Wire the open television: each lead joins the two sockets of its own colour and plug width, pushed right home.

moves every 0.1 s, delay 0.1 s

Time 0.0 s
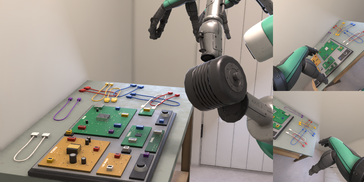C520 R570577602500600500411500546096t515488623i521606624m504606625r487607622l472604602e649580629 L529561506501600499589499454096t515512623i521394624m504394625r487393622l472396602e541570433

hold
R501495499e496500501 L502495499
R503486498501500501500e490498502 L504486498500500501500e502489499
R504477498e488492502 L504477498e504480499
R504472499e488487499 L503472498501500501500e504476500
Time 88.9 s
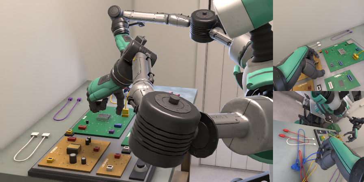C520 R497608600493599492544496410000t517542607i519551608m507544563r490541557l478541552e562568596 L483609496508593537598500479032t515486624i516421625m507457574r490460566l479461559e513573388

R497479512497524501500m500501499r499501499
R497477505497524501500r499501499
R497474495497524502500r499501499
R497473487496524502500r500501499
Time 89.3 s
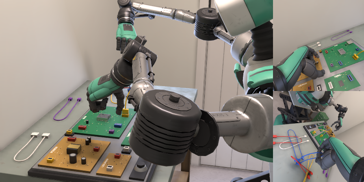C520 R495599602489599491510492401000t517542607i519551608m507545563r490542556l478542551e569567599 L483610496508593537598500479032t515486624i516421625m507457574r490460566l479461559e513573388

R496475482496522502500
R495480480497519502500
R496486482498515501500r500501500
R497491487498511501500
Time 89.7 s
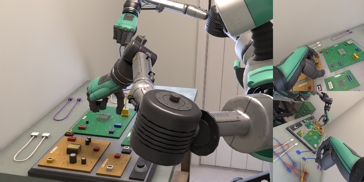C520 R493590594484598490481488403000t517542607i519551608m507545563r490543556l478542551e579566603 L483609496508593537598500479032t515486624i516421625m507457574r490460566l479461559e513573388

R498494492498506501500
hold
hold
R501500500500500500500
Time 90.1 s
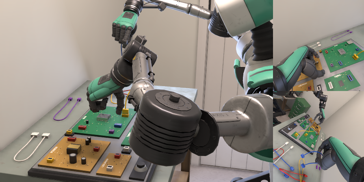C520 R492589592483598490476486404000t517542607i519551608m507545563r490543556l478542551e580566603 L483609496508593537598500479032t515486624i516421625m507457574r490460566l479461559e513573388

hold
hold
hold
hold
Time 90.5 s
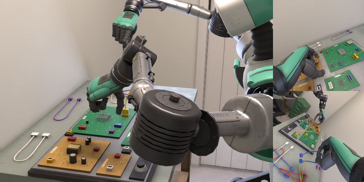C520 R493589592483598490476486404000t517542607i519551608m507545563r490543556l478542551e581566604 L483609496508593537598500479032t515486624i516421625m507457574r490460566l479461559e513573388

hold
hold
hold
hold
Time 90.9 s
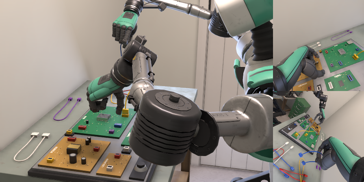C520 R493589592483598490476486404000t517542607i519551608m507545563r490543556l478542551e581566604 L483609496508593537598500479032t515486624i516421625m507457574r490460566l479461559e513573388

hold
hold
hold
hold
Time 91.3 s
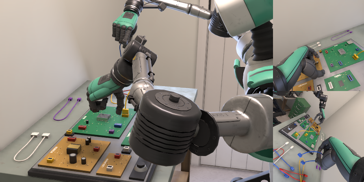C520 R493589592483598490476486404000t517542607i519551608m507545563r490543556l478542551e581566604 L483609496508593537598500479032t515486624i516421625m507457574r490460566l479461559e513573388

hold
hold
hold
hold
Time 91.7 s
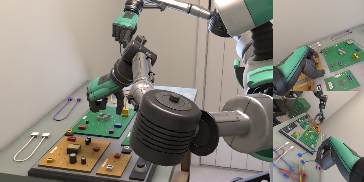C520 R493589592483598490476486404000t517542607i519551608m507545563r490543556l478542551e581566604 L483609496508593537598500479032t515486624i516421625m507457574r490460566l479461559e513573388

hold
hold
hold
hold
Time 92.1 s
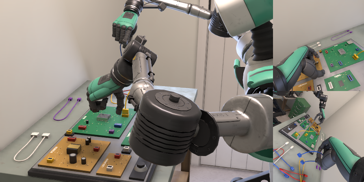C520 R493589592483598490476486404000t517542607i519551608m507545563r490543556l478542551e581566604 L483609496508593537598500479032t515486624i516421625m507457574r490460566l479461559e513573388

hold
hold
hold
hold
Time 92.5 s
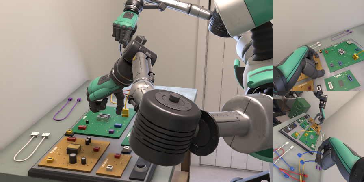C520 R493589592483598490476486404000t517542607i519551608m507545563r490543556l478542551e581566604 L483609496508593537598500479032t515486624i516421625m507457574r490460566l479461559e513573388

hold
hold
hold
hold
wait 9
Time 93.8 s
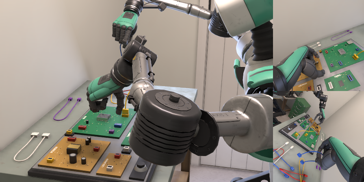C520 R493589592483598490476486404000t517542607i519551608m507545563r490543556l478542551e581566604 L483609496508593537598500479032t515486624i516421625m507457574r490460566l479461559e513573388

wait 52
R500495498
R500491496499500500500 L500500501500501500500
R500484492498500501500
R500478488496499501500 L500500502500502500500
R499471484495499502500 L500500503500503500500
